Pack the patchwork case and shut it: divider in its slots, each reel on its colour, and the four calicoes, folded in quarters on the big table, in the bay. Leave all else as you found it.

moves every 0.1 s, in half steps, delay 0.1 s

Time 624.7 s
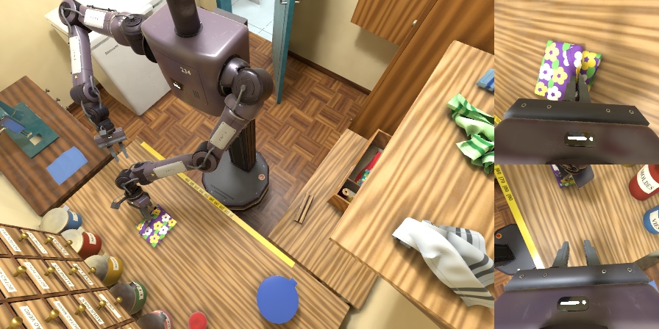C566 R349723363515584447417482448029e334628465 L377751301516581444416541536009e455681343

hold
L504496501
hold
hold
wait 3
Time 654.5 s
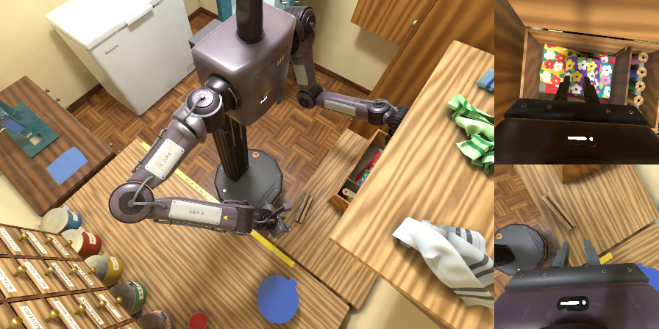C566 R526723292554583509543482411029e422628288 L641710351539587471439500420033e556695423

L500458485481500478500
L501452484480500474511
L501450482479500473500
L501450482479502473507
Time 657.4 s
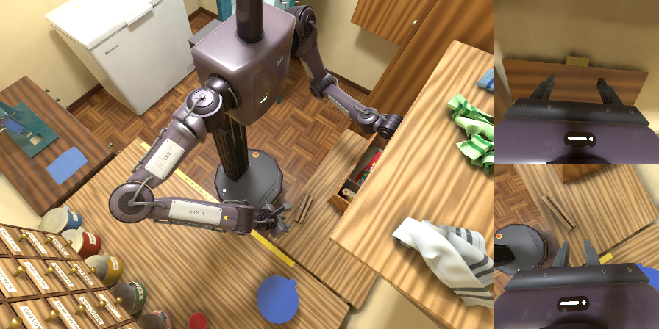C566 R526723292554583509543482411029e422628288 L653665325579508440439500420083e569691433

L531486478
L528488483498500499500
L520492489498500499497
L512494493
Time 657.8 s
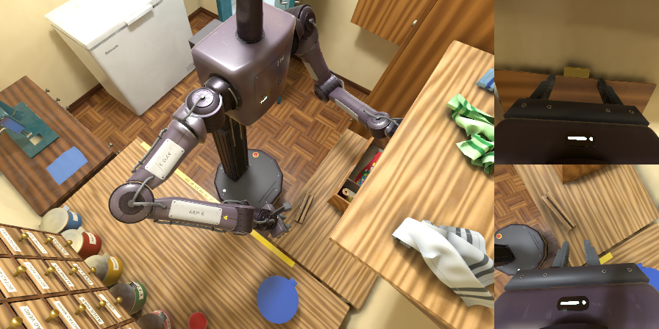C566 R526723292554583509543482411029e422628288 L661662318579505440439500420083e573687426

hold
hold
L499500504
hold
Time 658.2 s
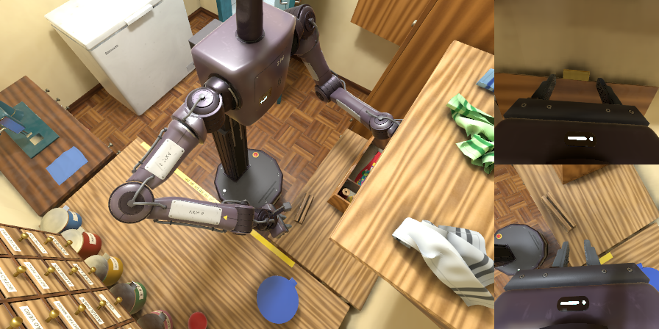C566 R526723292554583509543482411029e422628288 L662662317579505439439500420080e574686424

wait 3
L501498502
L504498499
L507498498
L507498498
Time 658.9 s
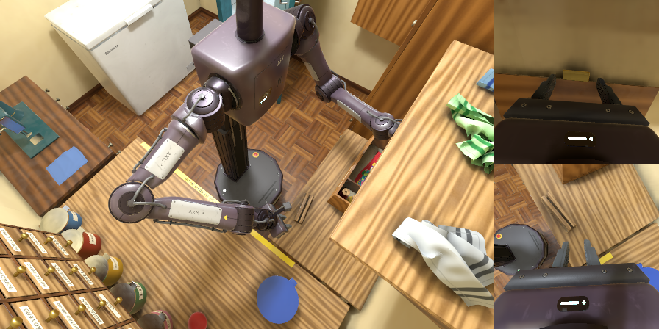C566 R526723292554583509543482411029e422628288 L662662316579505439439500421080e574686424

L507496498
L509498498501500498497
L509498496
L507498496
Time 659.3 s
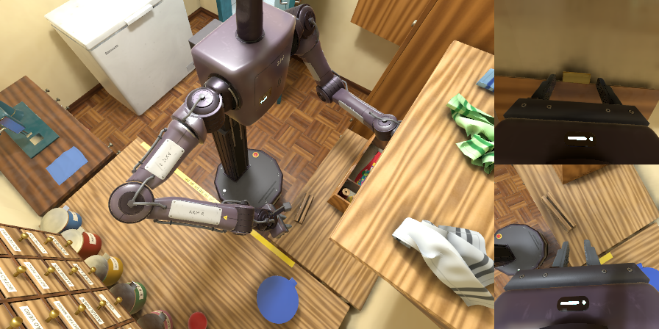C566 R526723292554583509543482411029e422628288 L664662315580505440439501420080e575685422

L507498496
L507498498
L507498498
L509498496
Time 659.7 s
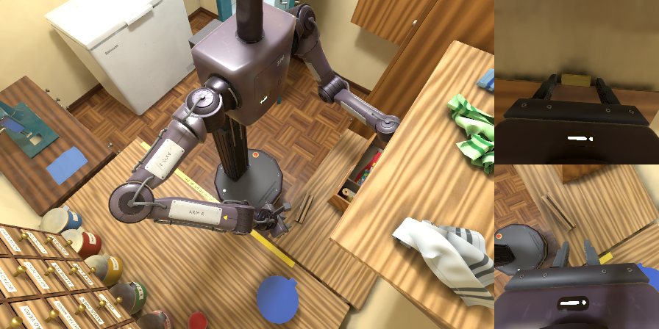C566 R526723292554583509543482411029e422628288 L666661314579505439439501420077e576684421

L509498496
L507496498499500502497
L507498498
L507498498
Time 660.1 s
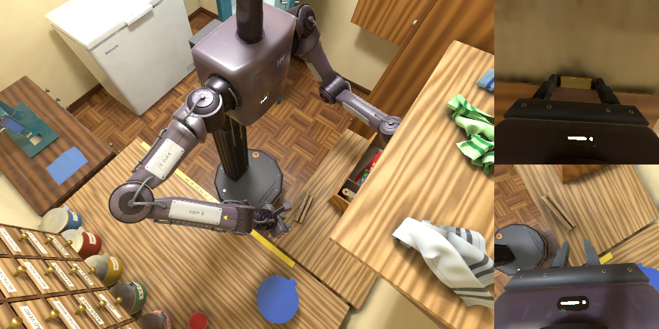C566 R526723292554583509543482411029e422628288 L668661312579505439439500420077e577683419

L506498500
L504498501
L501498502
hold
